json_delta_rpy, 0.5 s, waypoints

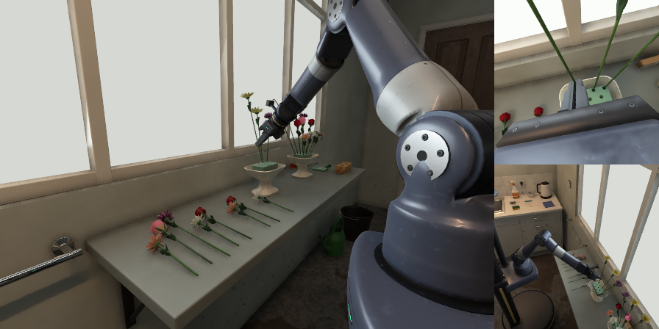R 512 -505 213, 67 -28 -69, -27 -95 12, 3. Base. Camera 205 390 324, 36 -91 -21, -93 -37 0

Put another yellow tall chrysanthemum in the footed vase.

{"arm": {"position": {"x": 13.9, "y": -7.2, "z": -21.7}, "grip": 0.04}}
